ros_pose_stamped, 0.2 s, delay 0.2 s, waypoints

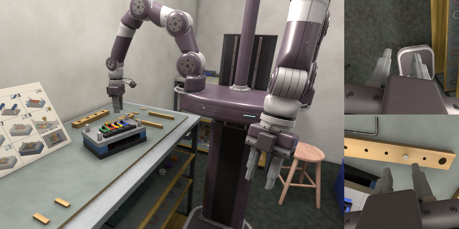R 104 -544 98, 1 2 -100, -95 -32 -1, 36. L 423 133 149, 21 -6 -98, -32 -95 -1, 36. Base. Camera 880 113 462, -84 -39 -36, -43 90 3
right_pose: {position: {x: 0.1040, y: -0.5437, z: 0.0978}, orientation: {x: -0.814, y: 0.581, z: 0.003, w: 0.009}}
right_gripper: {position: 0.0360}
left_pose: {position: {x: 0.4230, y: 0.1333, z: 0.1490}, orientation: {x: 0.981, y: -0.160, z: 0.110, w: 0.015}}
left_gripper: {position: 0.0364}
base: {forward: 0.0000, left: 0.0000, turn_left: 0.000}

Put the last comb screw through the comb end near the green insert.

right_pose: {position: {x: 0.0965, y: -0.5534, z: 0.0846}, orientation: {x: -0.831, y: 0.557, z: 0.003, w: 0.003}}
left_pose: {position: {x: 0.4232, y: 0.1340, z: 0.1487}, orientation: {x: 0.980, y: -0.163, z: 0.110, w: 0.016}}
base: {forward: -0.0002, left: -0.0005, turn_left: 0.001}
